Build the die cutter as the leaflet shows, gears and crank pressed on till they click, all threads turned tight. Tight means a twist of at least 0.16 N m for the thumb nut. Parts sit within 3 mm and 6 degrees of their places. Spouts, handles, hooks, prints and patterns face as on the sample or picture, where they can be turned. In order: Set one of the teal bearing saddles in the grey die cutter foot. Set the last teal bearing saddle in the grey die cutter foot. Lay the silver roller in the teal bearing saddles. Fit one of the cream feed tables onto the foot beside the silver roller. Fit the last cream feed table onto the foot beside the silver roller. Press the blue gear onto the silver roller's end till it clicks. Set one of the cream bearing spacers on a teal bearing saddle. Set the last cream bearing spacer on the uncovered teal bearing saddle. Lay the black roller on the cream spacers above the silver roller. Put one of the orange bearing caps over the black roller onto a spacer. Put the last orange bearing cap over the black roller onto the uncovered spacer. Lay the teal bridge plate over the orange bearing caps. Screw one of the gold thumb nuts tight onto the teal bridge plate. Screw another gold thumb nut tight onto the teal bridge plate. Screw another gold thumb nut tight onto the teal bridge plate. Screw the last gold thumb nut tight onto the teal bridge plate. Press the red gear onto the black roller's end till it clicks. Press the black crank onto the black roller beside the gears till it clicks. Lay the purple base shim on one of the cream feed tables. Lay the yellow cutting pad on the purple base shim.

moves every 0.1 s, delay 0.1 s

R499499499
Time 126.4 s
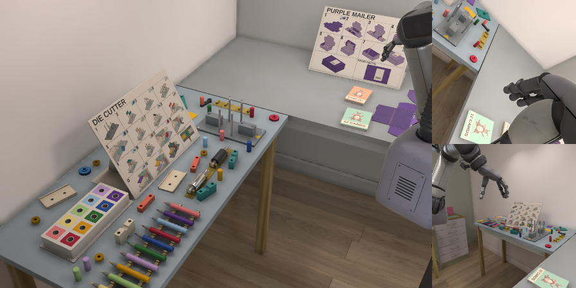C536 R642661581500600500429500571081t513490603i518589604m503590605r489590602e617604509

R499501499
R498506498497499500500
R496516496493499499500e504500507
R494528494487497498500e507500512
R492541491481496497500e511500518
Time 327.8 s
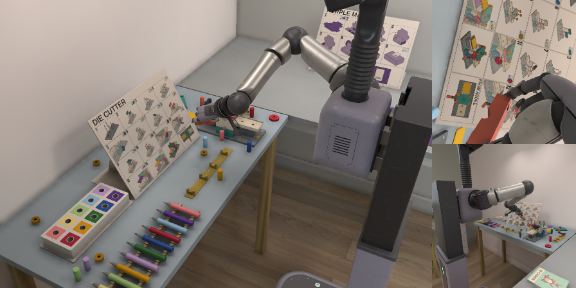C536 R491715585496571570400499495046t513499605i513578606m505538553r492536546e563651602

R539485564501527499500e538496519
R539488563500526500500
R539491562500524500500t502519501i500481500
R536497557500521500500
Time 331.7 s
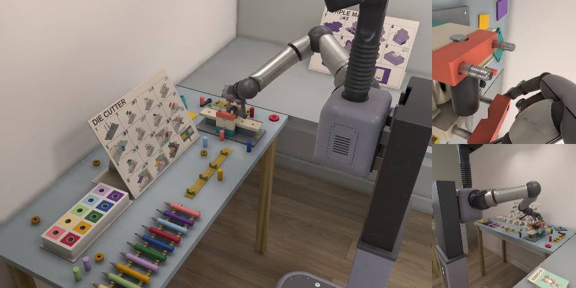C536 R517720625531570565411499545046t513499605i513578606m505538553r492536546e586655613

R501510499
R501513499
R500512499
R500509499
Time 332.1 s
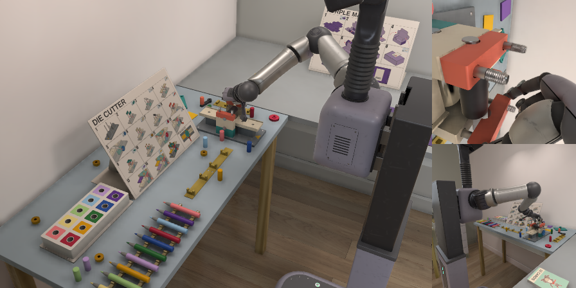C536 R517724625531570565411499545046t513499605i513578606m505538553r492536546e585656613

R500507498
hold
hold
hold
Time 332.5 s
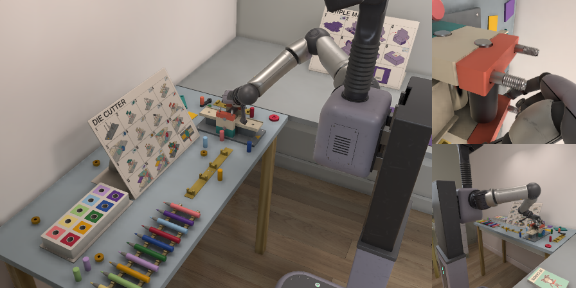C536 R517726625531570565411499545046t512499605i513578606m505538553r492536546e584657613

hold
Rt501509501i500490501
Rt501500500i500499500
Rt500499500i500501500
Rt499497500i500502500
Rt499497500i500503501
R500499499t500495499i500506499m500499502r500499502
Rm500499505r500498505
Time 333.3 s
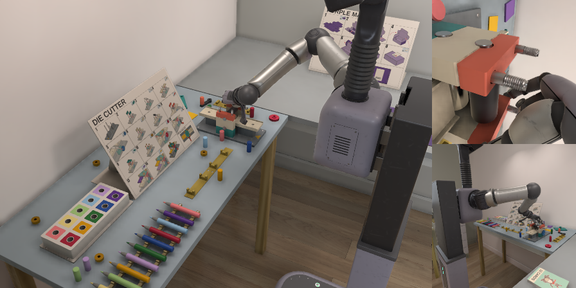C536 R517726625531570565411499545053t512495605i513582606m505538553r492536546e584657613

Rr500498505
Rm500500505r500499505
Ri500501500m500500505r500500504
Rr500500503
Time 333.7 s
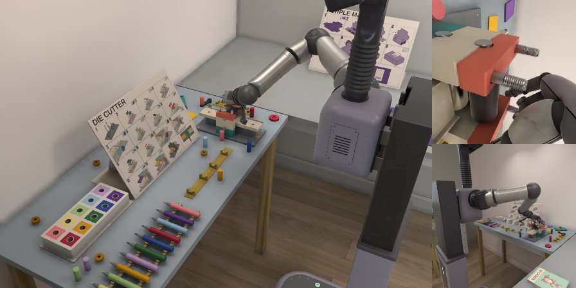C536 R517726625531570565411499545057t512492604i513586605m505537558r492534552e584657613

Rt500499500r500500502
Rm500500501
hold
R500494499
R500484499
R500473501499501500500t500510501i500492501e510492501
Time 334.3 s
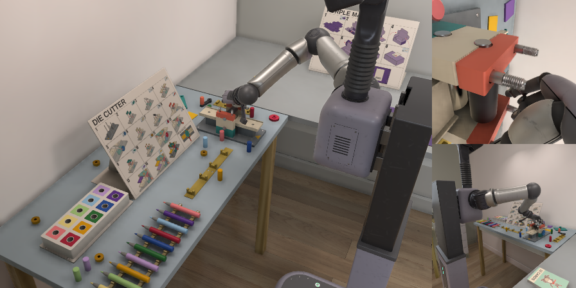C536 R517725625531570565411499545058t512491604i513587604m505537562r492534555e584657613

R500465503498503501500t500514501i500488501e512490501
R499466512494509504500t500513500i500488500
R498474523488516508500t500509500i500490500
R496483533483523512500t500510500i500489500
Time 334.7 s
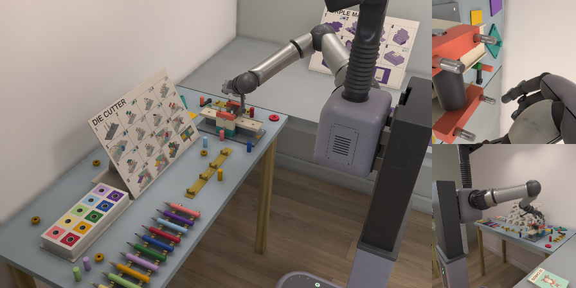C536 R517715627533573560413498550038t512505605i513574605m505537562r492534555e588654613

R496490537481527515500t500512500i500488500
R497494537481529517500i500489500
R498496536482529519500t500507500i500494500
R499497536484529521500t500503500i500497500
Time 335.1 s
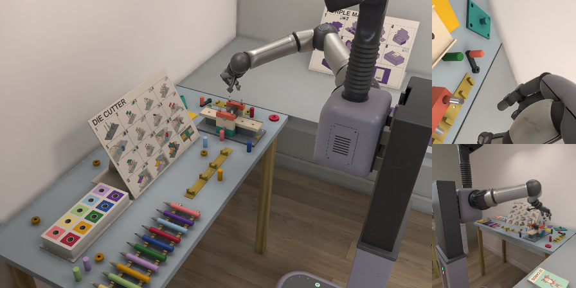C536 R515712638534589532432499574019t512517605i513560606m505537562r492534555e590653614

R499499537486530523500t500500499i500497499
R500501536488529523500t500502500i500499500e503512503
R500503534490527522500
R500504529493522519500
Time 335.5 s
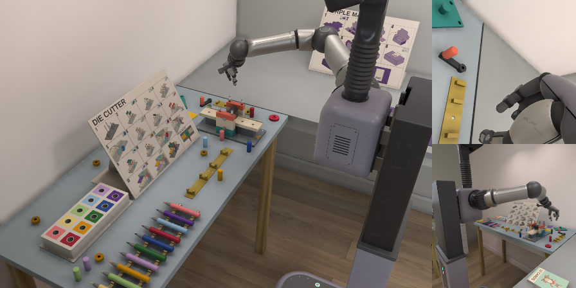C536 R514713650516598507461500592016t513519605i513558605m505537562r492534555e591656614

R500505523496516514500
R500505514498510509500
hold
hold
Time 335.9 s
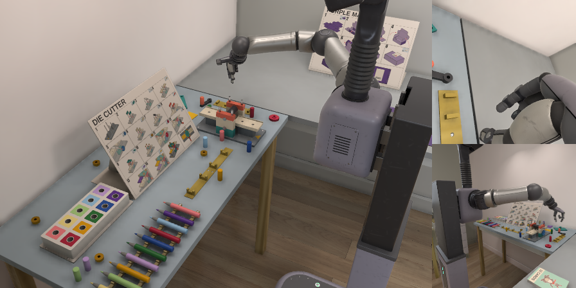C536 R514715657501600500479500598015t513521605i513559606m505537562r492534555e591658615

hold
hold
B503501500
B513504500
B526508500
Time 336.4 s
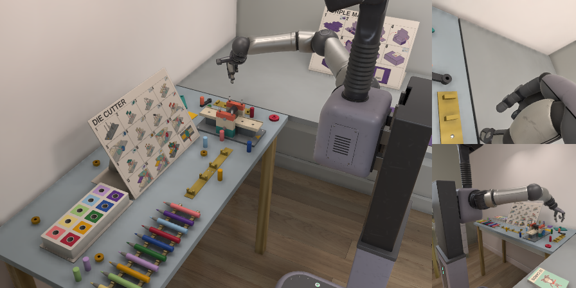C536 R514715658500600500480500598015t513521605i513559606m505537562r492534555e591659615

B540512500
B551516500
B559518500
R499500500 B562519500
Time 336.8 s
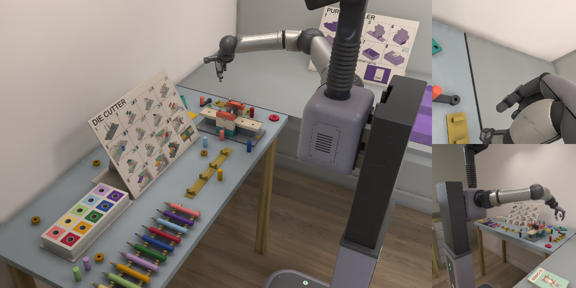C536 R499715660500600500480500598015t513521605i513559606m505537562r492534555e576659618

B561519500
B556518500
B547515500
B536511500
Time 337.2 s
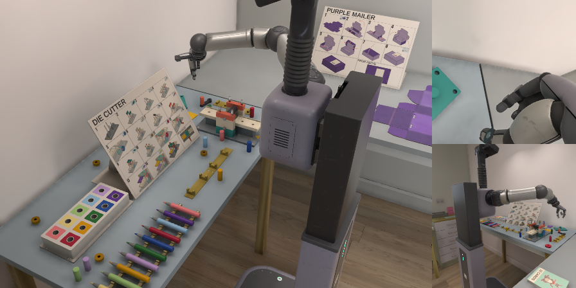C536 R473715666500600500480500598015t513521605i513559606m505537562r492534555e551659623

B523507500
B510503500
hold
hold
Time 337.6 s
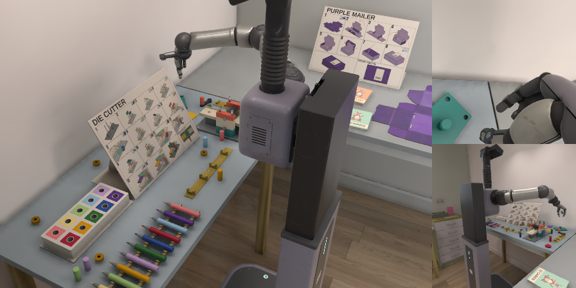C536 R462715668500600500480500598015t513521605i513559606m505537562r492534555e540659625

hold
hold
hold
hold
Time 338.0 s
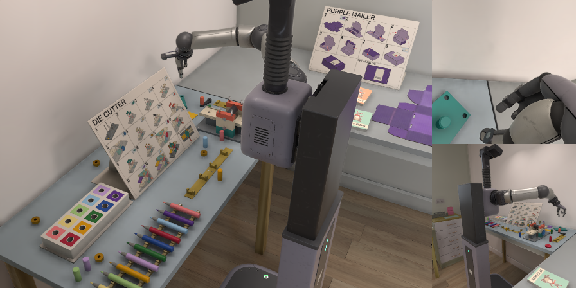C536 R463715667500600500480500598015t513521605i513559606m505537562r492534555e540659625

hold
Rt500499500
Rt500496501i500505501m500500505
Rt500486501i500515501m499503519
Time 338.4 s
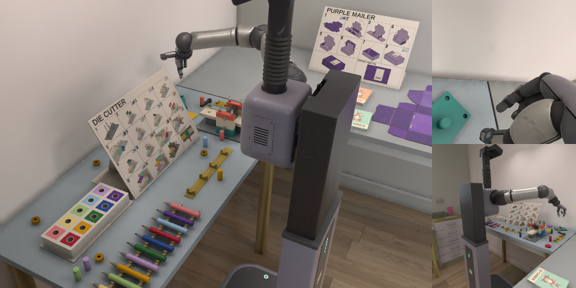C536 R462715667500600500480500598015t513521605i513559606m505537562r492534555e540659625

Rt500477500i505523500m498522536
Rt500475498i506522498m499545536
Rt500482497m501544522
Ri503507498m502531506
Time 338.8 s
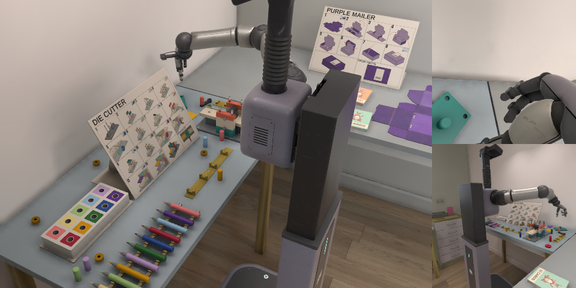C536 R462715668500600500480500598057t512499606i516581606m503557599r492534555e540659625

Ri502504499m501515500
hold
hold
R499504498t500513501i500488501m500491500
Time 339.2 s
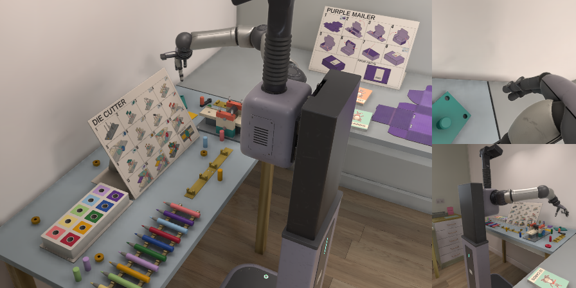C536 R462715668500600500480500598081t512490603i520589604m505589605r492534555e540659625

R498511498t500516501i500485501m500488500
R497523497t500514501i500487501m500488500
R496531498t500512500i500489500m500488500
R497532498t500513500i500489500m500488500
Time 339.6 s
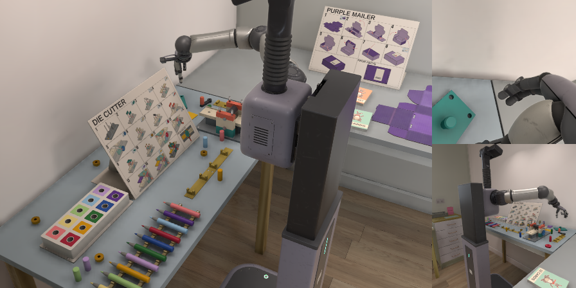C536 R462718667500600500480500598060t513504605i520575605m505578605r492534555e539660625

R498526498t500513500i500490500m500488500
R499515498i500493500m500488500
Rt500503500i500494500m500495500
Rt500499500i500498500m500498500
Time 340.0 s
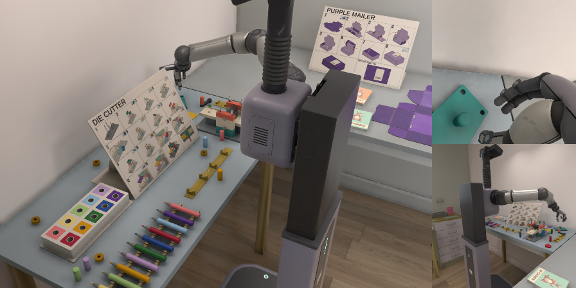C536 R461728667500600500480500598031t512519605i520562606m505561606r492534555e536662624

Rt500505499i500496499m500498499
Rt500502500i500498500m500497500
Rt501506499i500496499m500496499
R499503499t500499500i500501500m500499500
R497509500i500501500
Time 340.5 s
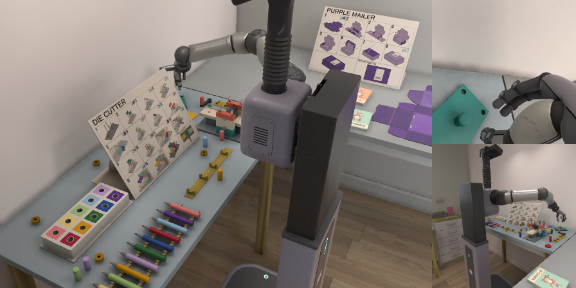C536 R461728667500600500480500598024t513522604i520558605m505558605r492534555e536663624

R495519500
R492527501500499501500
R492531500
R494530500
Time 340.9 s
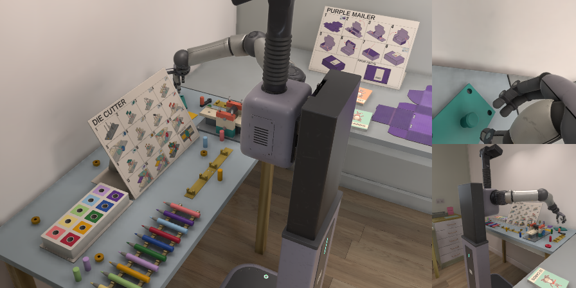C536 R459734667500600500480500598025t512520604i520558605m505558605r492534555e533665624

R497525500e490514497
R499521499e493514498
R499514499
R500508499
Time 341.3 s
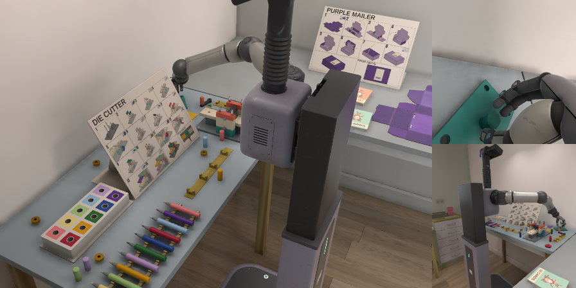C536 R458743668500600500479500598026t512520604i520558605m505558605r492534555e530669623

R500502499
hold
Rt500505500i500496500m500496500
hold
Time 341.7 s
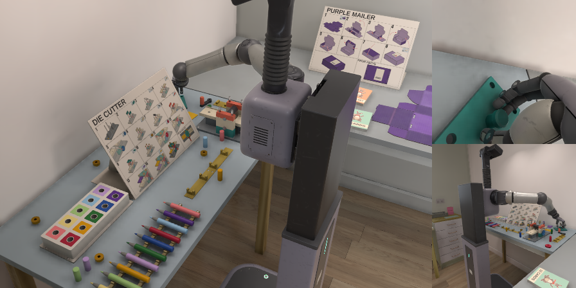C536 R458745668499600500479500598026t512520604i520558605m505558605r492534555e529671622

Ri500495500m500495500
Rt500504500i500495500m500496500
Rt500504500i500495500m500496500
Rt500504500i500495500m500495500
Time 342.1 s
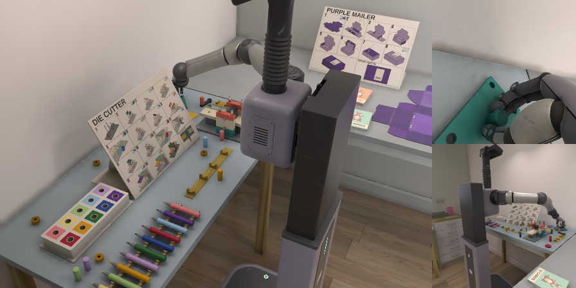C536 R458745668499600500479500598015t513525604i520553605m505553605r492534555e529671622

Rt500499500i500495500m501500500
Rt500503499i500499499m500499499
Rt501508498i499498499m500497499r500500499
Rt501509498m500497499r500500497
Ri499497499
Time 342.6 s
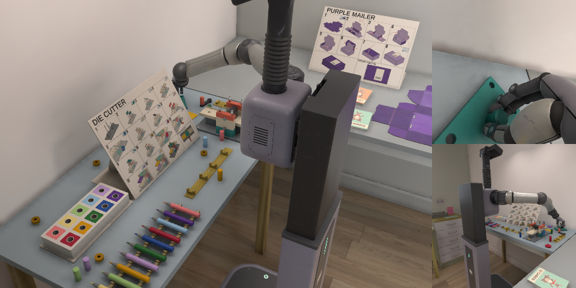C536 R458745668499600500479500598011t513527604i520550605m505551605r492534555e529671622

Ri499495499m500496498
Rr500500498
Rr500500498
hold
Rt500508498r500500498
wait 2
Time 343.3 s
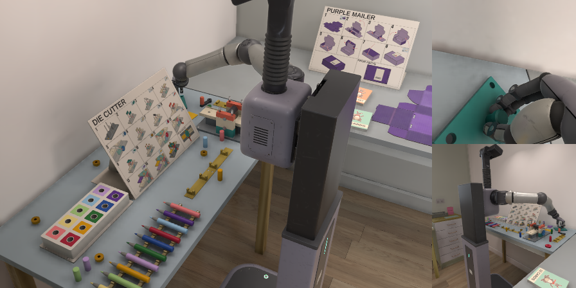C536 R458745668499600500479500598010t513528605i520550606m505551605r492534550e529671622

Rr500501499
hold
R501498499
Rr500501499
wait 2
R500488499
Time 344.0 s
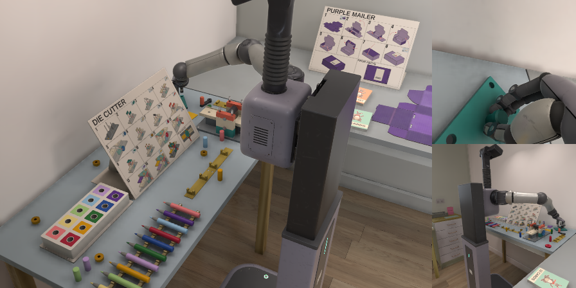C536 R458745668499600500479500598010t513528605i520550606m505551605r492536548e529670622

R503477499500501500500
R514465499500505500500
R529457500500510500500
R545452500500516500500t501509497
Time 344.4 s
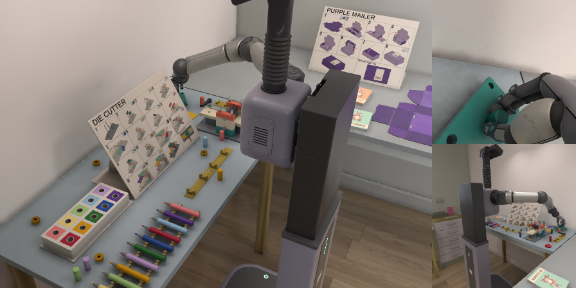C536 R459740668499600500480500598010t513528605i520550606m505551605r492536548e532668623

R556449501500521500500t501510497i500495498m500495498r500501499e552485507
R563450501500526500500t501511496e553488504
R566450501500528500500m499494498e552493501
R567451501500529500500
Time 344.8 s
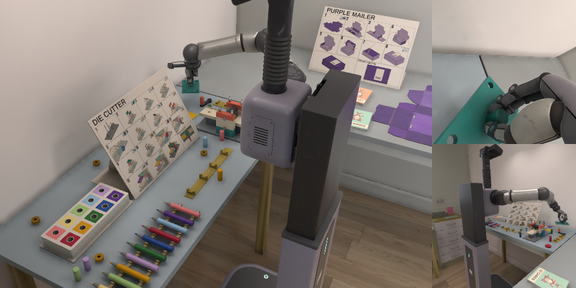C536 R475724668499600500501500600009t513529604i520549605m506551605r492536547e547662626

R566453500500528499500t501510497i498495498
R562459500500525499500
R556466501500521499500
R545478501500515500500
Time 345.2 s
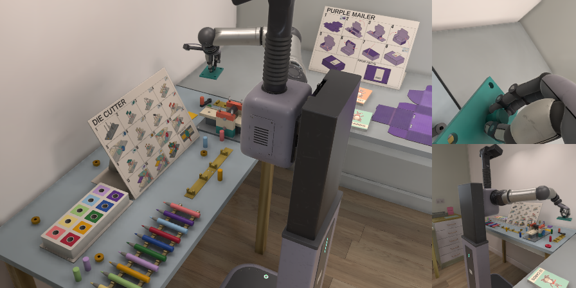C536 R497709669499600501532500595009t513529604i520550605m505551605r492537547e563660625

R533487500500510500500
R519494499
hold
hold
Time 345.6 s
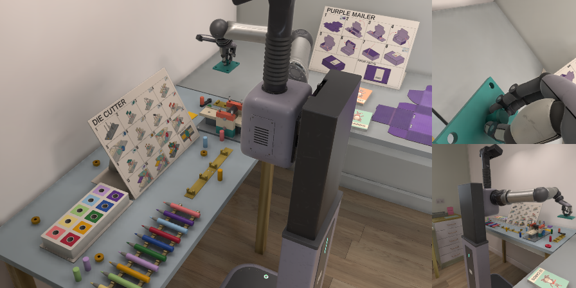C536 R510703670498600501545500589009t513529604i520550605m505551605r492537547e571662623

hold
hold
B496506500
R500499499 B489517500
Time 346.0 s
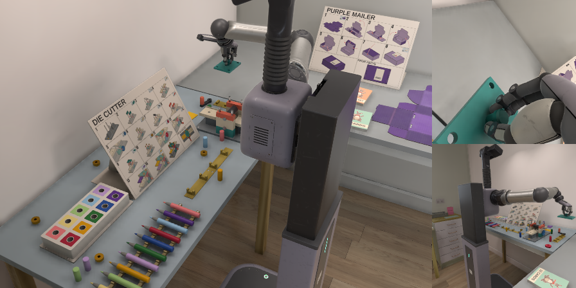C536 R510703670499600501546500589009t513529604i520550605m505551605r492537547e572663623

B481531500
B475542500
B471550500
B468555500
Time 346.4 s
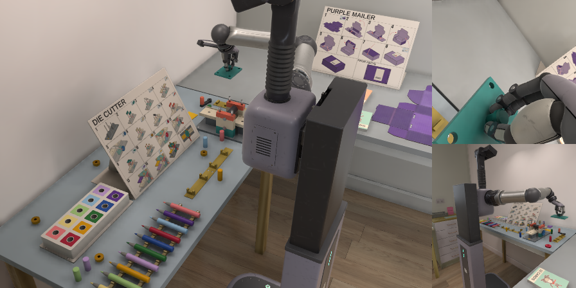C536 R511703654499600501546500589009t513529604i520550605m505551605r492537547e573663611

B467556500
B468553500
B472547500
B477539500
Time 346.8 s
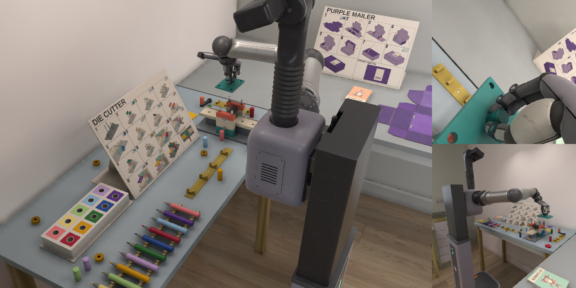C536 R512703628499600501546500589009t513529604i520550605m505551605r492537547e574663585

B484528500
B491515500
hold
hold
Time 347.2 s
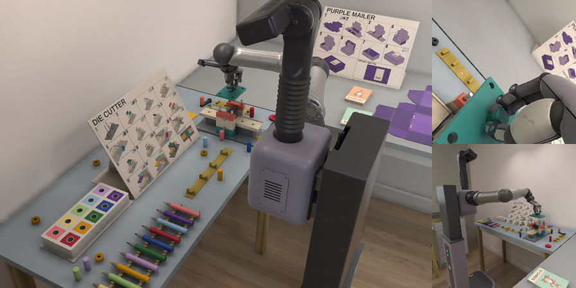C536 R513703616499600501546500589009t513529604i520550605m505551605r492537547e574663570

hold
hold
hold
hold
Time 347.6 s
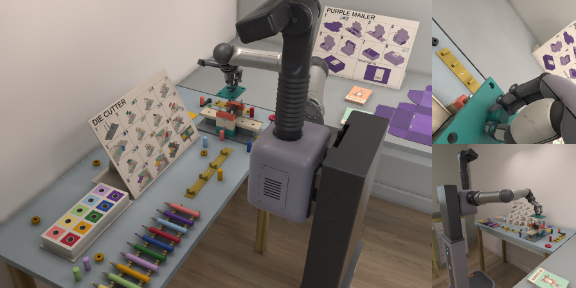C536 R513703617499600501546500589009t513529604i520550605m505551605r492537547e574663570

hold
R500500500
R500505499
R500511499t500509497
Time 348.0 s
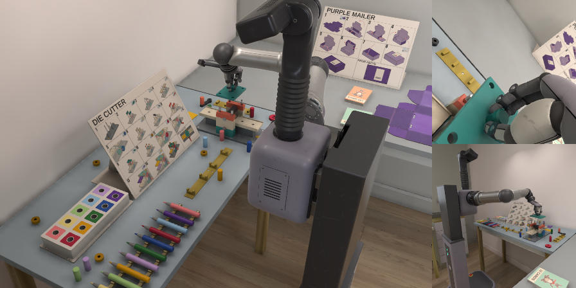C536 R513703617499600501546500589009t513529604i520550605m505551605r492537547e574663570

R501518499
R501521500
R501516499
R500508499500501500500
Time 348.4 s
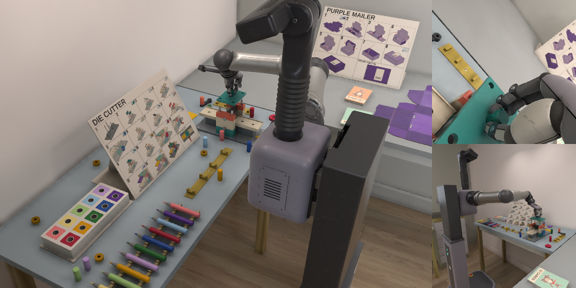C536 R513708617499600501546500589009t512529604i520549605m505551605r492537547e574663570

hold
hold
hold
R499499499500500498500
R497501499501500495500
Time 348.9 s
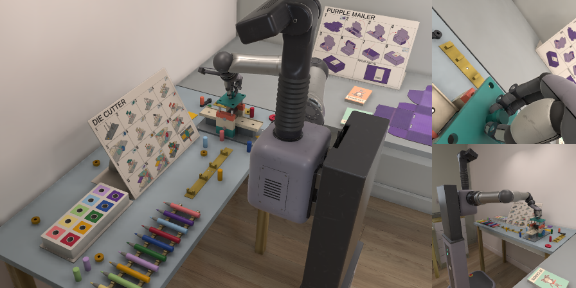C536 R513711617499600501547500588009t512529604i520549605m505551605r492537547e574664570

R496502498502501493500
R496504498
R498505499
R500506499
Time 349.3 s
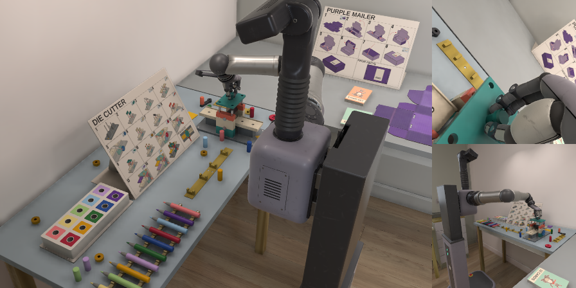C536 R512712617505600502547496588009t512529604i520549605m505551605r492537547e571663571

R500506499
R500506499
R499506499
R500506499
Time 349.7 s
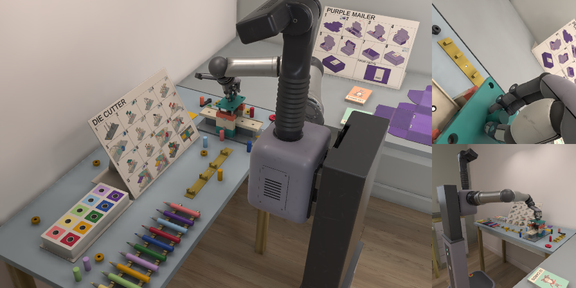C536 R512714617505600502547495588009t512529604i520549605m505551605r492537547e570663571

R500506499
R500506499
R500506499
R500506499
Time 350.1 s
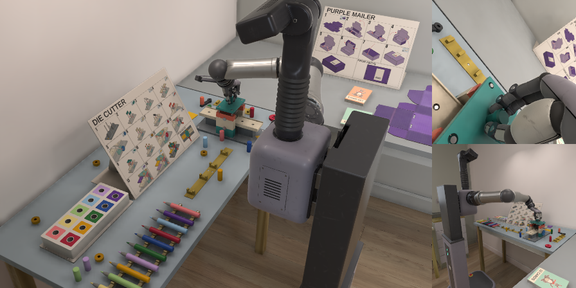C536 R512717617505600502547495588009t512529604i520549605m505551605r492537547e570663571

R500506499
R500506499
R500505499
hold
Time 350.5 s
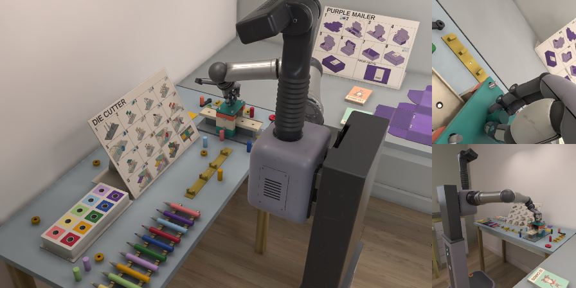C536 R512719617505600502547495588009t512529604i520549605m505551605r492537547e570663571

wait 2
Rt500505499i500497500m500497499
Rt500500501i500500501m500499500
Rt500498500i500501500m500502500
Rt500498499i500503499m500503499
Rt500497499i500504499m500504499
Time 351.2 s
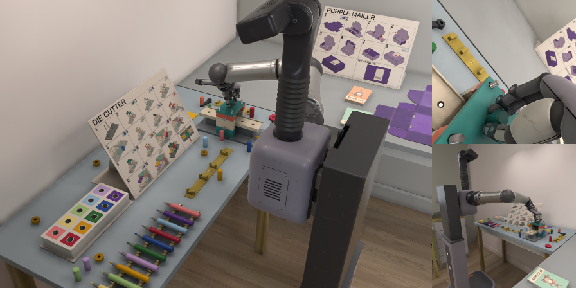C536 R512720617505600502547495588011t512527605i520550606m505551606r492537547e570663571

Rt500494500i500507500m500506500r500499502
Rt500495500r500499504
Rr500499504
Rm501501500r500499505
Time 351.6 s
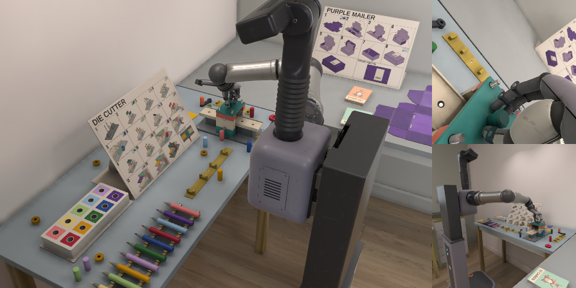C536 R512720617505600502547495588022t512522604i520557605m505557605r492536549e570663571

Rt501499501r500499504
R500494499r500499504
R500485499
R496476494500499500500t500495500i500505500m500505500
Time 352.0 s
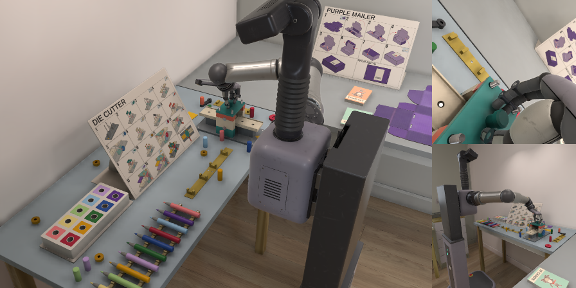C536 R512720617505600502547495588025t513521605i520558605m505558605r492534554e570663571

R491473485500496500500
R482477469500492500500
R473487453500488500500m500501500
R465495440500484500500
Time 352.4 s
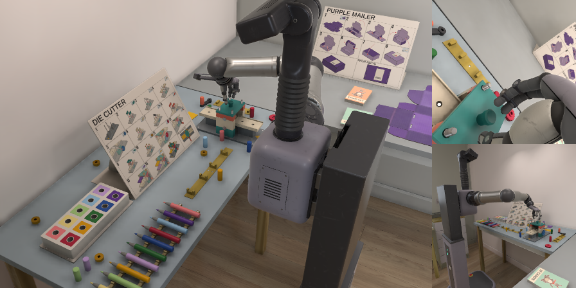C536 R510712613505600502544496590034t512516605i520562605m505563605r492534555e570662571

R460501433500481500500
R459504430499479500500e477494504
R459506429499478501500
R459507429499477501500
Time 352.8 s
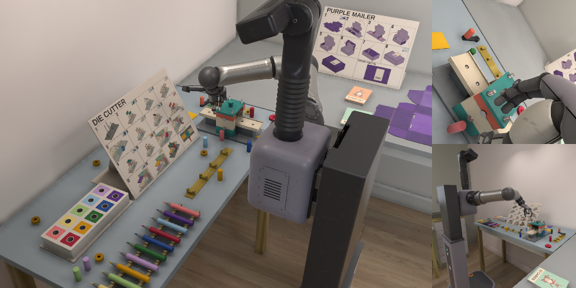C536 R498711593504600504525495597034t512516605i520563605m505563605r492534555e565660572

R459507430499476501500
R459507430499475500500
R459508430498474500500e451492496
R459508429498474500500e448494493
